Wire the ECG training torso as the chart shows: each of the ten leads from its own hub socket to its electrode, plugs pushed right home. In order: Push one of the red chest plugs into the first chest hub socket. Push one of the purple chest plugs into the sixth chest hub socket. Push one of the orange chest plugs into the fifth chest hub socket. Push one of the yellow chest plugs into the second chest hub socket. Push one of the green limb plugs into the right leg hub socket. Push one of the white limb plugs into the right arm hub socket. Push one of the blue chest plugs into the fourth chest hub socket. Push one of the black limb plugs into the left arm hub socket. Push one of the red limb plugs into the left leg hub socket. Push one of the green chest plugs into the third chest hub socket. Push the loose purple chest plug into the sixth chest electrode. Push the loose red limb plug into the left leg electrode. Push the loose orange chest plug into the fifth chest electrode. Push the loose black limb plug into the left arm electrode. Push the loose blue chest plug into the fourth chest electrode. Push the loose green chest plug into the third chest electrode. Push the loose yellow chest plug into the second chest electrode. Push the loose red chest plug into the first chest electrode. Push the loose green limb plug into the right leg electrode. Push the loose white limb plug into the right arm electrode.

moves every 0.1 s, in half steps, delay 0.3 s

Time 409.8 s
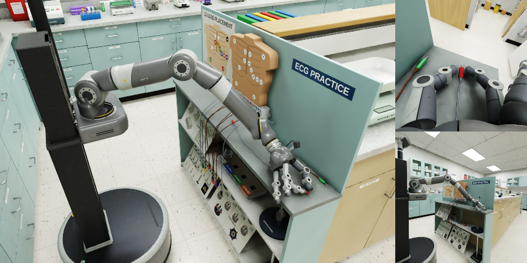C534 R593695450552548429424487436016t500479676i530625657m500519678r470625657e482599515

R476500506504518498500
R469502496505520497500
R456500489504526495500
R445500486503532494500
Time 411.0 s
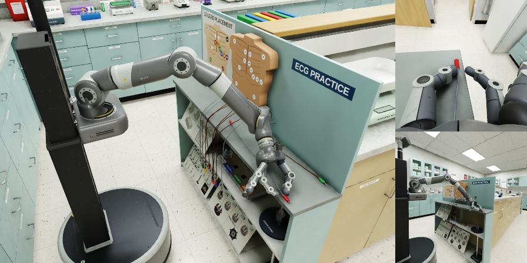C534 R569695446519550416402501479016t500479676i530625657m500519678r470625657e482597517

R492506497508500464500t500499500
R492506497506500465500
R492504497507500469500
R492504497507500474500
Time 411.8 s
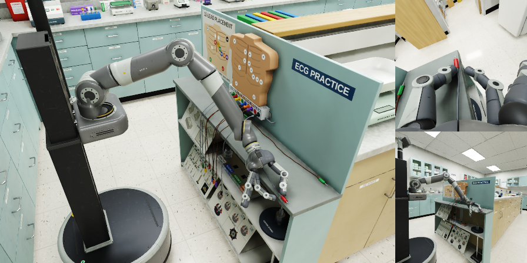C534 R566697445539546420411543482017t500478676i530625657m500519678r470625657e480591527

R501480502t500499500m500502500
R499462503497498504500t500498500
R494462510493490513500m500502500
R490472519492482523500t500499500
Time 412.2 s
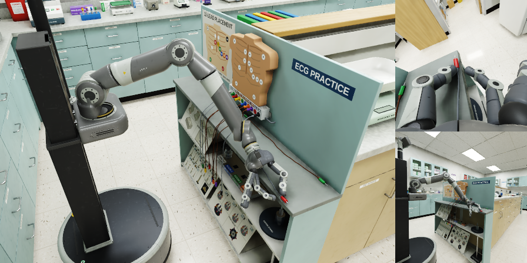C534 R566696445539546420411542482018t500478676i530625657m500519678r470625657e479590527

R490478523491480525500
R489482522489478526500
R487484523487478527500
R488484524489478526500
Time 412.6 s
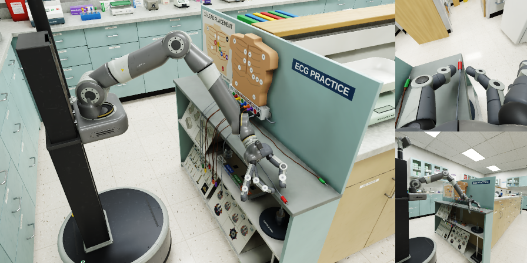C534 R565689449541547422409528469021t500477676i530625657m500521678r470625657e476582528

R490484523491480525500
R490486519490480523500
R492490515491484518500
R494492510494490514500
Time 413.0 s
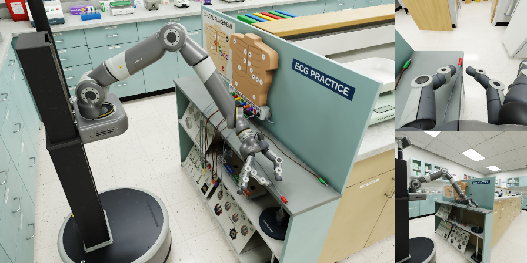C534 R562685454545548425412506452021t500477676i530625657m500521678r470625657e472576529

R497496506
hold
R500500500
hold
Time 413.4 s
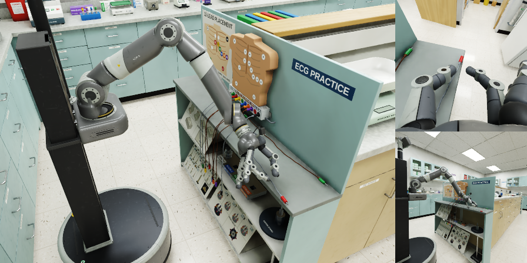C534 R561684457546550426417494445021t500477676i530625657m500521678r470625657e470573530

hold
R506506490t500502499i500499501m500497499
R512514480t500507497i500495504m500489496r500495504
R514518475500498500500t500503499i500499501m500496499r500499501
R517518476t500508498i500496504m500489496r500495504
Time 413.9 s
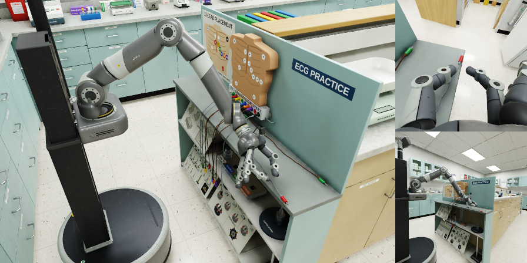C534 R561684456546550426417494445020t500477676i530625657m500521678r470625657e471574530

R517518476t500498502i500503498m500505503r500502498
R516518474t500501500i500499500m500497500r500500501
R514518475t500496502i500502498m500507503r500504497
R515516476i500503497
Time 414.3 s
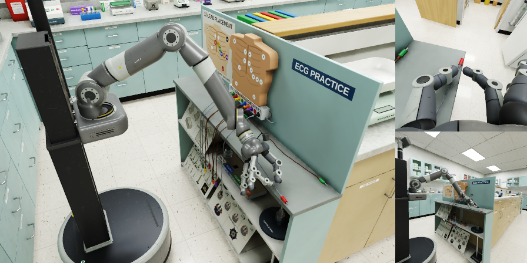C534 R565688450546550427417494444006t500483674i530622659m500512675r470621660e474579527

R514518475r500501499e510520477
R516518474
R515516476i500505496
R513514482501500497500
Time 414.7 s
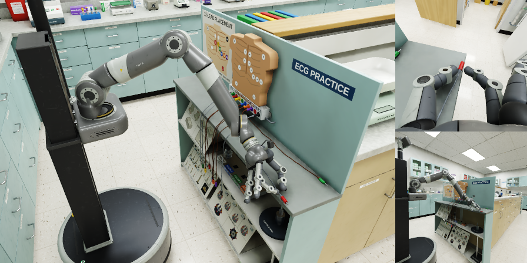C534 R568692445546550427417494444015t500479676i530621660m500518678r470625657e477584523

R506510490503502494500i500502498
R498504496507504487500
R494502501510508481500
R495502503512510476500
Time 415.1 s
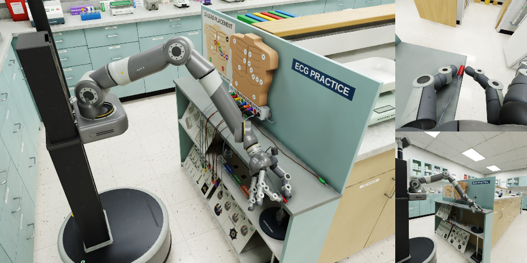C534 R571695440546550427417497445016t500479676i530625657m500518678r470624657e479588520

R494504501514510475500
R494504501516510474500
R494504501516512474500
R492504502514512475500
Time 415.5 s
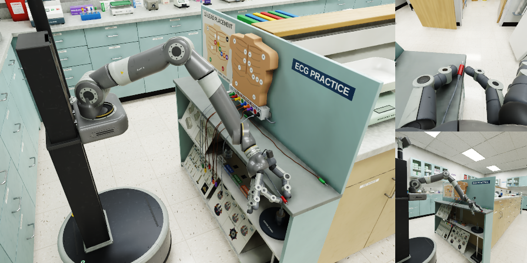C534 R570696441550548428414516451016t500479676i530624657m500518678r470625657e478587520

R494504501510510477500
R496504500509508482500
R496502500506504490500
R498500501
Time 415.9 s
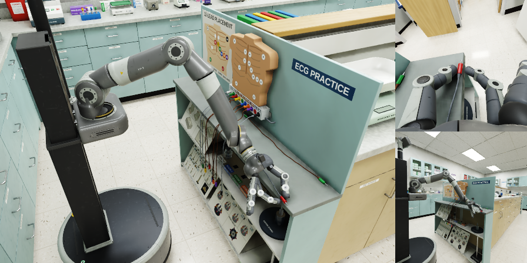C534 R568697441553546428416538462016t500479676i530624657m500518678r470625657e478587518

hold
hold
hold
R498500501500502500500t500506500m500495500
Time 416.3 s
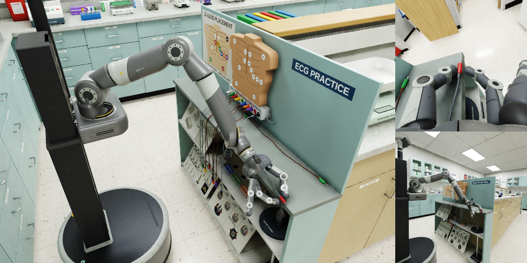C534 R568697441554545429417542464017t500478676i530624657m500518678r470625657e478587518

R498500501500504500500
R498500501500504500500t500500499m500495500
R498502501t500498500m500495500
Rt500507498i500499501m500492497r500499501
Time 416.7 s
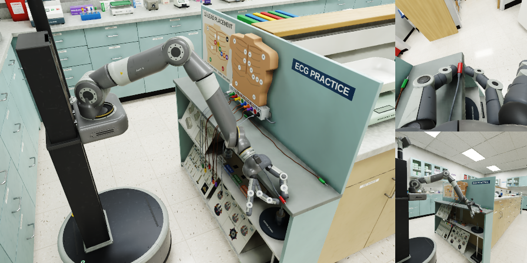C534 R568697441553545428416543466011t500481676i530624657m500515678r470625657e478587518

Rt500520493i500495505m500478489r500494505
Rt500529486i500493506m500465478r500493506
R500500500t500530485i500492506m500461475r500492506
Ri500491507m500460475r500492506
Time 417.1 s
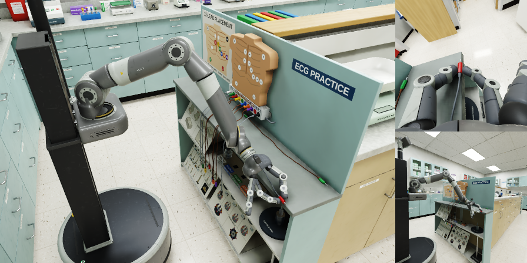C534 R568697441552545428416542466007t500482676i530623658m500512678r470623658e478587519

Ri500494504r500492506
Ri500497502r500492505
Rr500492505
R500498500i500502499r500492505
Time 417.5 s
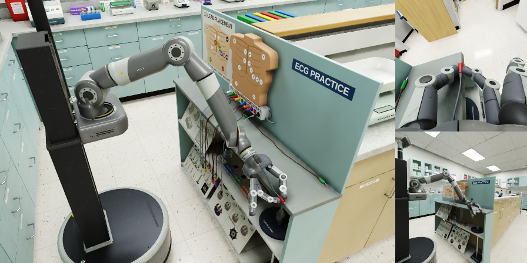C534 R568697441552545428416542466005t500484675i530608671m500512678r470612667e478587519

R503480505498498501500r500492505
R507458512496496502500r500492505
R511430521495496503500
R511412526493494504500
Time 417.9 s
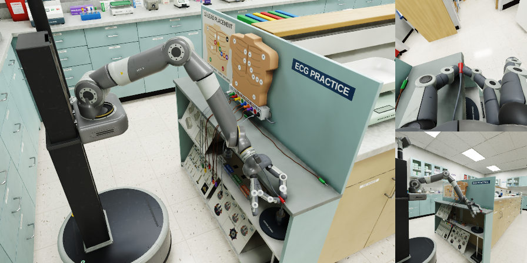C534 R568696442552545428416542466005t500484675i530607671m500512678r470603672e478586519

R513400529493492504500
R516396530493494504500
R517396532493494504500e461442512
R517396532493492504500
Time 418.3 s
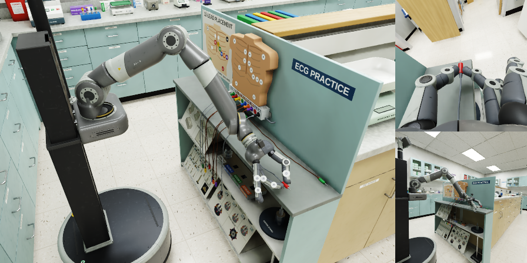C534 R570677447555543428417538459005t500484675i530608670m500512678r470598676e472574523

R515396528492492502500
R514398531490492503500
R515398533491494505500
R516396530493494504500
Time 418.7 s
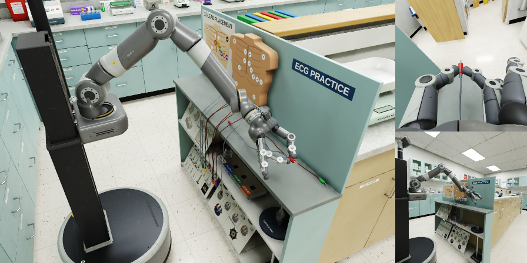C534 R574654454558540429419534453005t500484675i530608670m500512678r470598676e463562526

R516396530493492504500
R516396530493492504500
R516396530492492502500
R516396530492492502500
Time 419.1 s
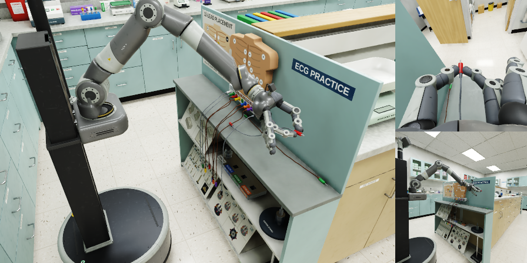C534 R577631461561538430421528446005t500484675i530608670m500512678r470598676e453553527

R514398531493494504500
R513398529493494504500
R511408521495494503500
R507420512495494503500
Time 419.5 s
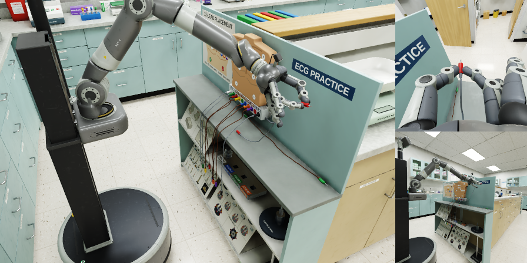C534 R581608468564536432423522440005t500484675i530608670m500512678r470598676e446547527

R505428506494494501500
R503432505496494500500
R501432502496496502500
R498434501496496502500
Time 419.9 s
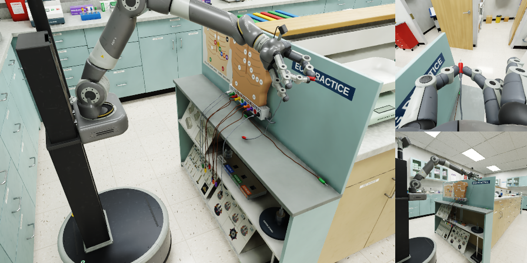C534 R583589472566534433426518436005t500484675i530608670m500512678r470598676e441543526

R496436500496496500500
R489434501495496503500
R471442506492496506500
R450450508490496507500
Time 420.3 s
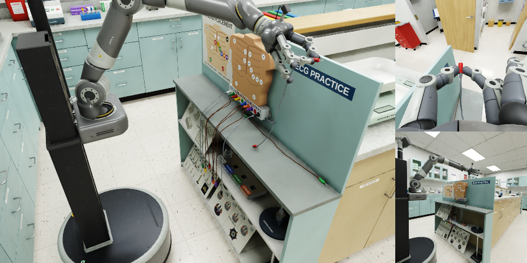C534 R582575472568533434427515433005t500484675i530608670m500512678r470598676e437541524

R423466513487496509500
R404480514484496513500
R393490516483496516500
R391496517483496516500
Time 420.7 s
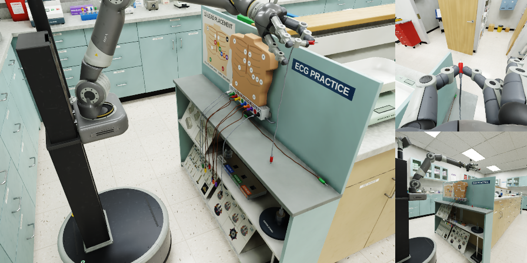C534 R571564474568531434429505430005t500484675i530608670m500512678r470598676e426535523

R393504520483498516500
R400516525483498516500
R420546533484498513500
R444574540486496512500
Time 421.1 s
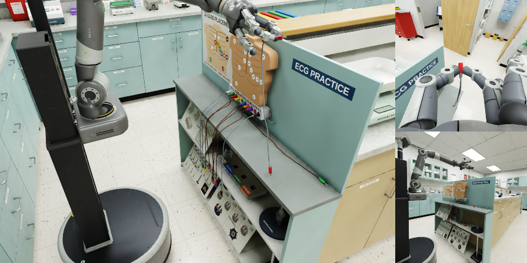C534 R547563478567529432432488427005t500484675i530608670m500512678r470598676e403529522

R468592546486496512500
R479598550487496509500
R482600548489496508500
R482600548489496508500
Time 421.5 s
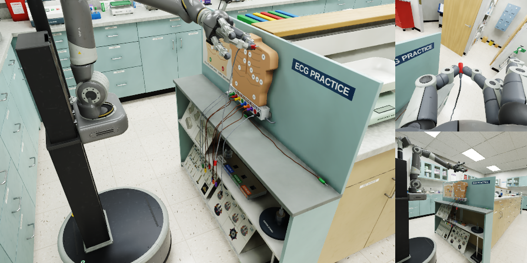C534 R534577486568527431437474427005t500484675i530608670m500512678r470598676e394528522

R482598548489494508500
R482598548488494507500
R481598546488494507500
R482598548489494508500m500459474r500501499
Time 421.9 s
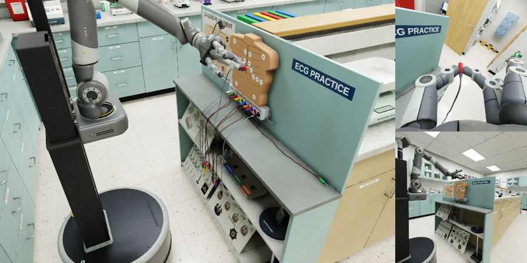C534 R530599497569524432441463428005t500484675i530608670m500512678r470598676e401529524

R482598548487494509500
R481598546487496509500
R482598548489496508500r500498500e580532537
R482596548489494508500
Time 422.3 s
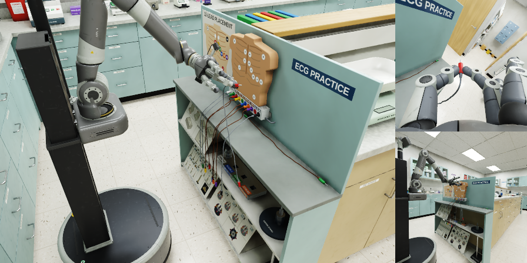C534 R526620508571521433447453429005t500484675i530608670m500512678r470598675e415532530

R481596546488494507500r500497501
R482596548488492507500
R486592546485486510500
R489582544483478511500
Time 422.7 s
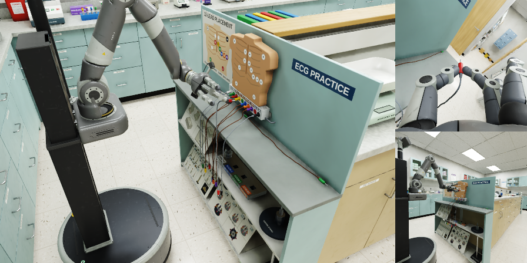C534 R521642518572519434453443432005t500484675i530608670m500512678r470596676e433541541

R495564539483472511500e544542531
R500546534483470511500e532530513
R503534528485468510500
R504530525485466510500
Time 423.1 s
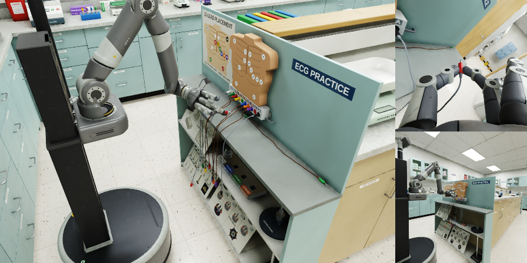C534 R519660529581516443468432434005t500484675i530608670m500512678r470595676e446552552

R504528525485466510500
R507528526485468510500
R513528529485468510500
R521526532485466510500
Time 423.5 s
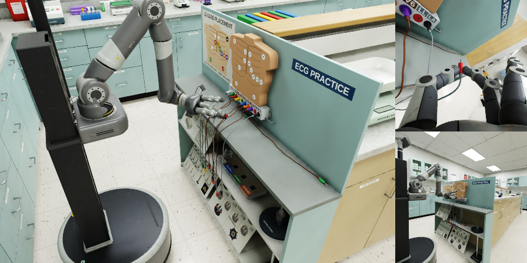C534 R521668536592518465492421439005t500484675i530608670m500512678r470595676e450557553

R537524537487468509500
R554522542489474508500
R564518541492480506500e517510484
R568512539494486505500e516510487
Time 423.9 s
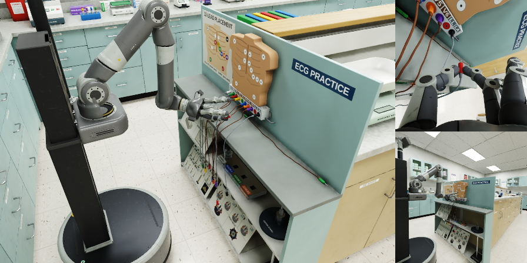C534 R526673543596521483509415448005t500484675i530608670m500512678r470595676e455560551

R568508534497492504500e512510496
R563506530e509512500
R553502524500498500500
R542498519
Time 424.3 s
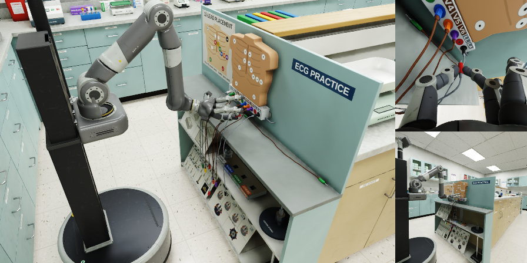C534 R540677552597523493517413454005t500484675i530608670m500512678r470595676e458563550

R523498510
hold
hold
hold
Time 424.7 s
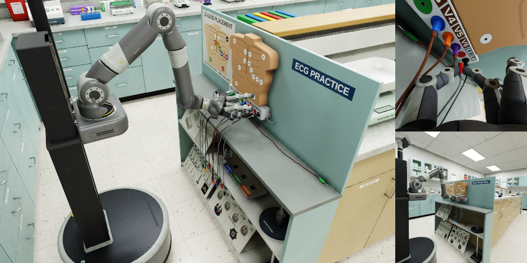C534 R549677556597523493518413454005t500484675i530608670m500512678r470595676e460565550

hold
hold
Ri500506495r500510495
Ri500508494r500517491
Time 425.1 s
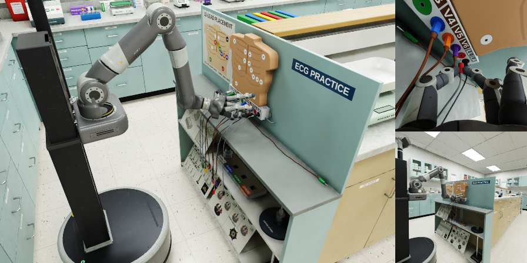C534 R549677556597523493518413454005t500484675i530608670m500512678r470595676e460565550

Ri500510493r500517490
Ri500512490r500516489
Ri500509492r500515488
Ri500506495
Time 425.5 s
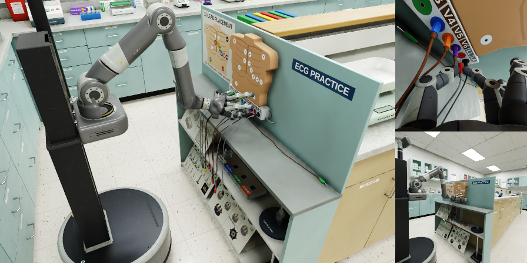C534 R549677556597523493518413454005t500484675i530616664m500512678r470609669e460565550

Ri500506495r500507494
Ri500506495
hold
hold
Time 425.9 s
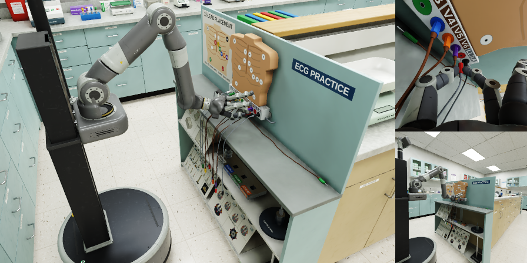C534 R549677556597523493518413454005t500484675i530624658m500512678r470624657e460565550

hold
hold
hold
hold
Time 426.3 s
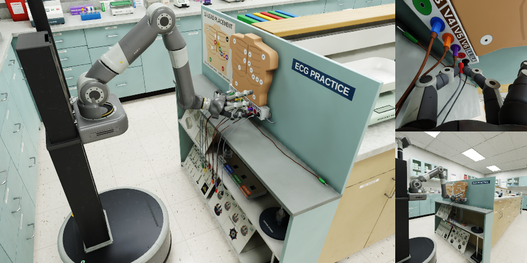C534 R549677556597523493518413454005t500484675i530626655m500512678r470625656e460565550

hold
hold
hold
R505498502
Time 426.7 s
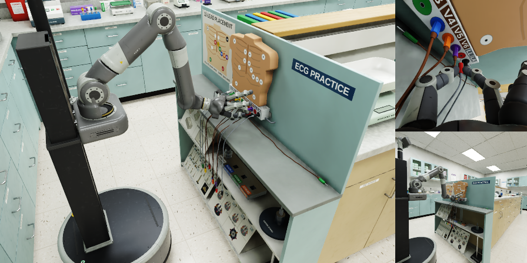C534 R549677556597523493518413454005t500484675i530627655m500512678r470625656e460565550

R509498504
R512500505502502499500
R513500507
R511498508
R511498508497502499500
